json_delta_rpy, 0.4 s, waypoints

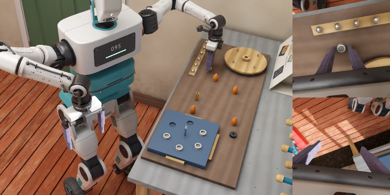R 350 -280 180, 0 0 -100, 0 100 0, 128. L 202 546 53, 0 0 -100, -50 87 0, 42. Base. Camera 1240 -733 1312, -56 47 -68, 61 79 4

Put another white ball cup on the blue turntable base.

{"right": {"position": {"x": -0.3, "y": 0.1, "z": 0.1}}, "left": {"position": {"x": -0.9, "y": -0.1, "z": -12.2}, "rotation": {"roll": -0.2, "pitch": 0.0, "yaw": -0.5}, "grip": 0.23}, "base": {"forward": -0.1, "left": 0.0, "turn_left": 0.0}}
